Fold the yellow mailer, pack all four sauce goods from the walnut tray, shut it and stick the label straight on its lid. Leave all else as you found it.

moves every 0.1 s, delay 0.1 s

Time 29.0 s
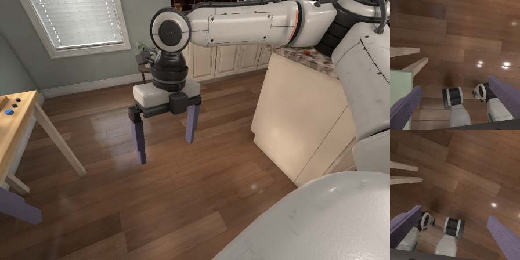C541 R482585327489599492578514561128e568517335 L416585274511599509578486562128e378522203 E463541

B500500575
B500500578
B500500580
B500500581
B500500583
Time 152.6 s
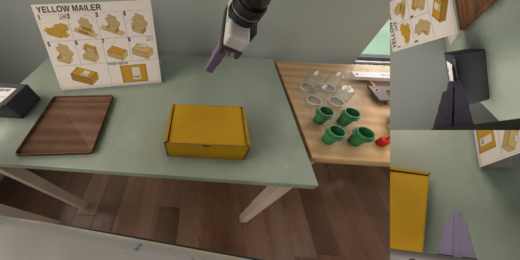C553 R511577366470590531516473595000e581511289 L326601354507525596498597475000e373578235 E508553

L505456483
L527465488
L552479493
L566490497
L569496500501500500500
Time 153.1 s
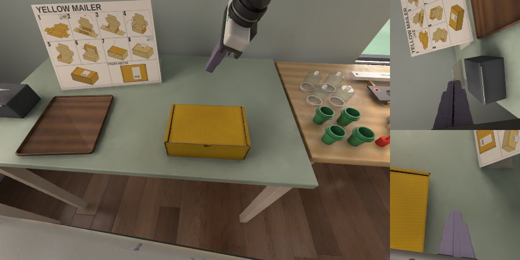C553 R511577366469590531515473595000e581511289 L337584347508527596498596474000e372571219 E508553

L563499501
L554500500e494470484
L546501500500500500500e488458493
L539500501e489464499
L534499501500502499500e501502499
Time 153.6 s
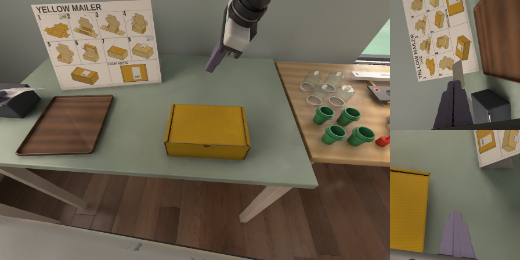C553 R511577366470590531516473595000e581511289 L368583346506526596497597474000e371557207 E508553

L529499501e510529497
L525499501e511531499
L525500500500499500500e510524500
L532501501
L549501503e514534510
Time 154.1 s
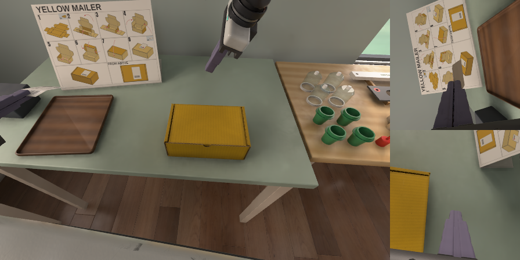C553 R511577366470590531515473595000e581511289 L384582346507526596498597474000e375566206 E508553

L555499506e510530518
L540496509e502518521
L524497511e496506521
L518498512e480481522
L516498511499500500500e464451528
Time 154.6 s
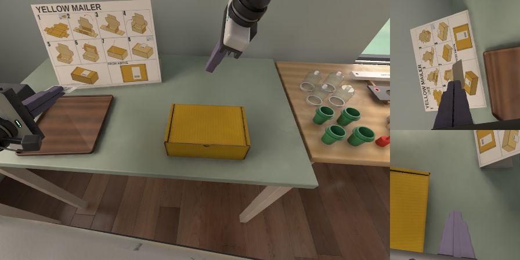C553 R511577366470590531516473595000e581511289 L407581351506526596498597474000e376576217 E508553

L519499511e461436537
L522498512e471442544
L528497514e480446555
L535496515e490444569
L540496516501500500500e502446576
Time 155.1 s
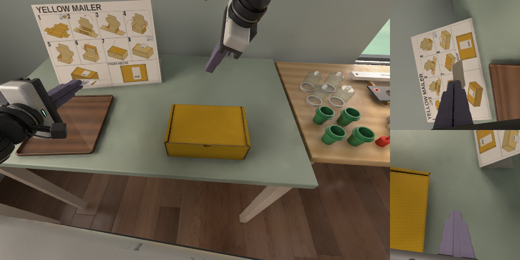C553 R511577366470590531516473595000e581511289 L419580357507526596498596474000e362545245 E508553

Re500500500 L543496515e514457577
L555498511e527471581
L569499505e541490584
L578501496e553509581
L580504484e565516575
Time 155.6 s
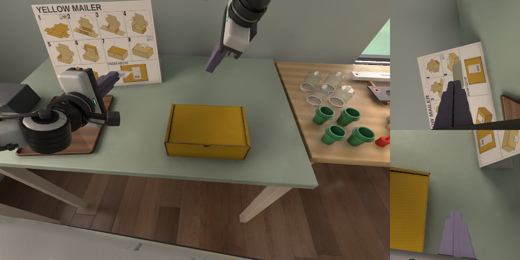C553 R511577366470590531516473595000e581511289 L449579363507525596498597475000e380534288 E508553

L576505473e573517564
L568506466e577520550
L563506469e577520537
L562505479500500500500e576515526
L566502489e576510516
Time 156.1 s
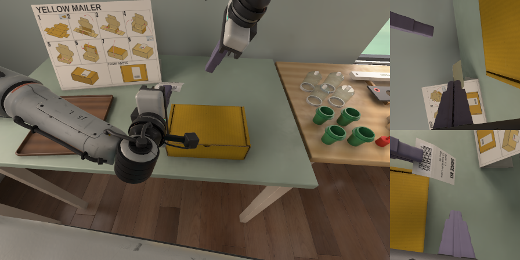C553 R511577366470590531515473595000e581511289 L484582349506526596498597474000e413542311 E508553

L569500495e573509507
L553500498e552506501
L524500499
hold
hold
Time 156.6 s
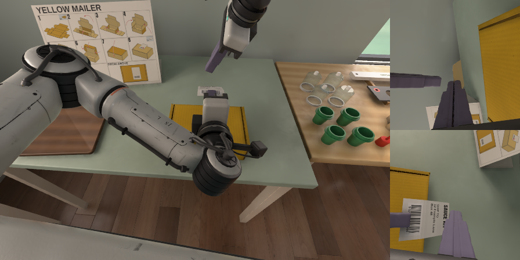C553 R510577366469590531516473595000e581511289 L512583346505526596498597474000e444547315 E508553

hold
B495500500
B482500500
L500499499 B467500499
R499498497501500500500 B459500499
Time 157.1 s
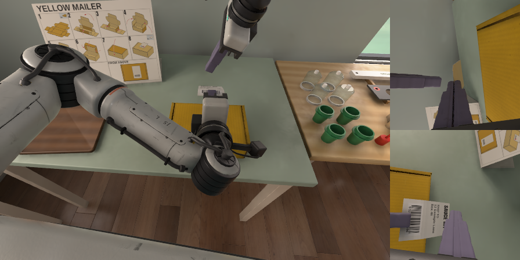C553 R511578366469590531516473595000e581511288 L512583345506526596498596474000e443546314 E508553

B463500500
B478500500
hold
R501502503
hold
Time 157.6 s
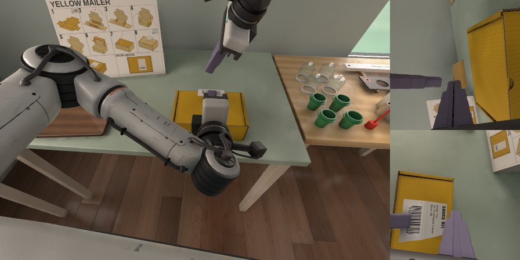C552 R510577366470590532516472595000e581511290 L512582346507526596498597474000e443547315 E509553

hold
hold
hold
R499511502 L499512501
R498521503 L498522501500499500500
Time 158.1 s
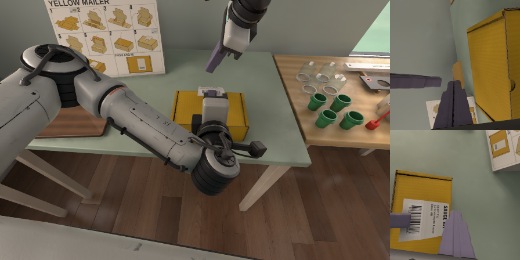C553 R510578366469590531516472595000e581512289 L512583346507526596498597474000e443548315 E508553

R498524503 L498523501
R499519500 L500517499
R500518499 L500514496
R500518499 L500513495
R500521499e500505501 L500512496
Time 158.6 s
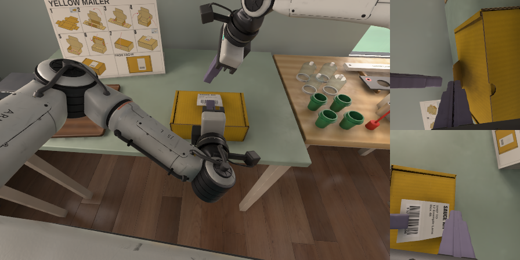C553 R510589367469590531515472595000e581518291 L511594345506526596498597474000e444554314 E508553

R500521498 L500511496
R500519498 L500508497
R501518499 L500504499
R500516500
R500513500
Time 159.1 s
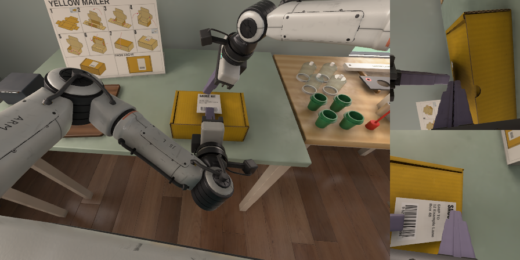C553 R510600366469590531516472595000e581522292 L511598344506526596498597474000e445556313 E508553

R500508500
hold
R500505500499500500500
hold
hold
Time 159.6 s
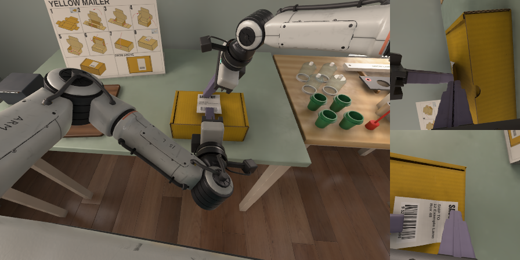C553 R510601366469590531516472595000e581522292 L511598344506526596498597474000e445556313 E508553

L500500499500500500512
hold
hold
hold
R500506500 L500500499
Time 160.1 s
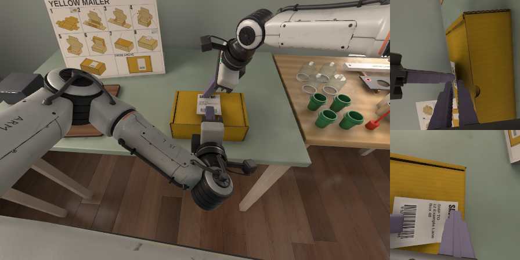C552 R510601366469590531516473595000e581523293 L511598344506526596498597474013e445556313 E508553

L499499493e504499500
L502500485e512491502
L507501482499502499500e537456503
L500500488500500500500e548435500
R500505500 L492498493e533456496
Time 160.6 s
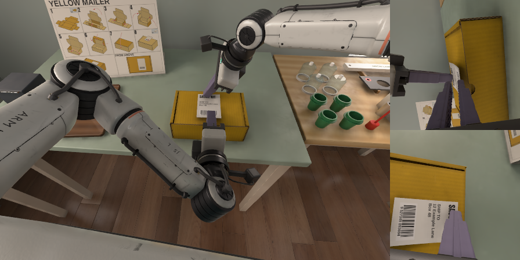C552 R510601366469590531516472595000e581523293 L513598338508526596499596474013e453548314 E508553

R500499500 L487494495e505482500
R500489499e500498501 L479486499e487483503
R499486488e506485495 L471479508e474474504
R499491471e513478490 L468475516e464468504
R499501472 L467476519500499500500e462470501
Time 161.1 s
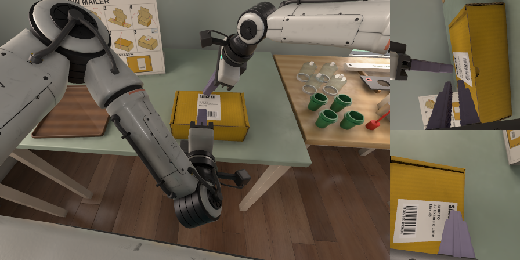C553 R510598362469590531516473595000e584517290 L502590338506526596499597474013e450527314 E508553

R500509486 L468482516e460479500
R500512497 L469486514e458486498
R500513499 L469487513e460485495
R500510499 L478489509
L490495504
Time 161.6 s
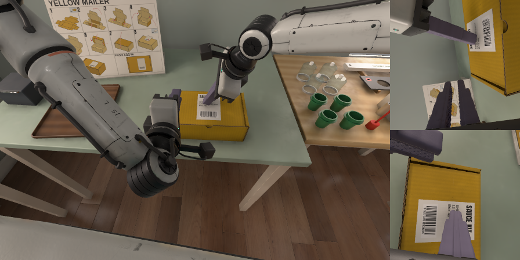C553 R509602357469590531516473595000e585517290 L486582345506526596499597474013e432519313 E508553

R500499498
R500489497
R499485488
R498490474
R498501474
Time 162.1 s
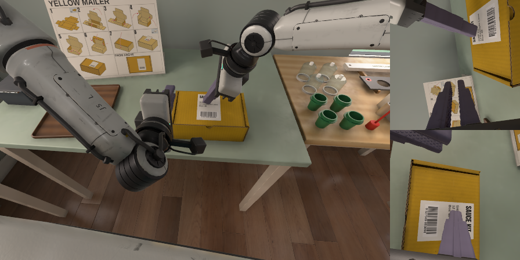C553 R509598353469590531516473595000e588514288 L483581346506526596499597474013e429517313 E508553

R499510486e501496498
R500513496
R500514499
R500510499
hold
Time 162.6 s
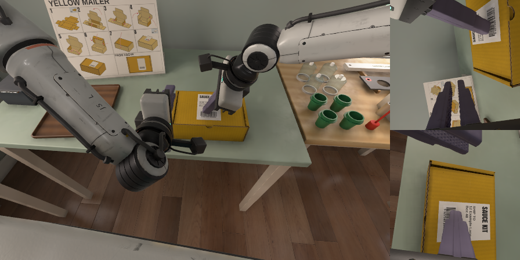C553 R509602347469590531516473595000e588514287 L483581346506526596499597474013e429517313 E508553

hold
R500506499
R500506500499500500540 L500500500500500500540
R501495499499500500540 L501500502500500500540
R502477499500500500540 L501499504500500500540
R509464495500500500540e512481487 L500495508500500500540
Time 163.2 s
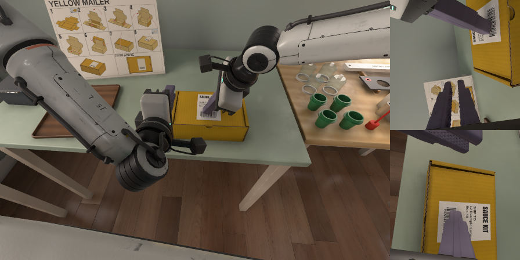C553 R509601347469590531516473595003e588514287 L484581347506526596499597474013e429517313 E508553

R520463487500500500535 L497489512500500500538
R528468482 L493487513
R532473480 L490486512
R534475479 L489487510
R534474478e531492469 L489487509
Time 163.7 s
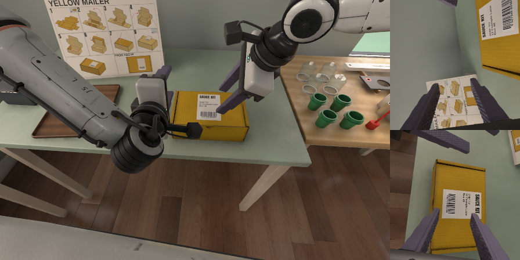C553 R522582339469590532516472595060e605505273 L480574353506526596499597474060e420511309 E508553

R525481483e521494476 L492490507e483496493
R512492493 L496495503
hold
R500501501
hold
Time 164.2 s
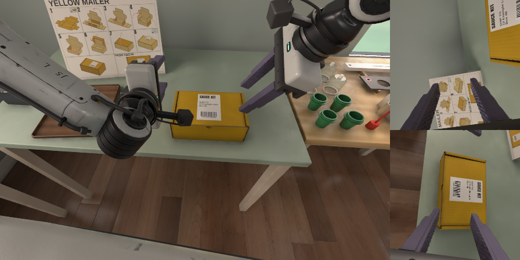C553 R531576333469590531516472595060e610503266 L478571355506526596499597474060e415509307 E508553

hold
hold
hold
hold
hold
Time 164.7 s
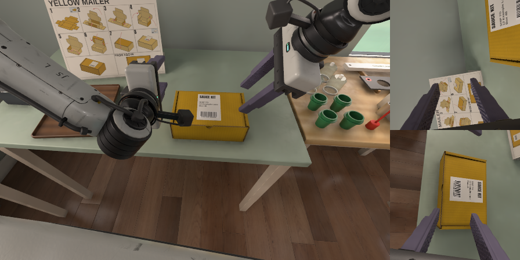C553 R530576333469590531516473595060e610503267 L478571355506526596499597474060e415510307 E508553

hold
hold
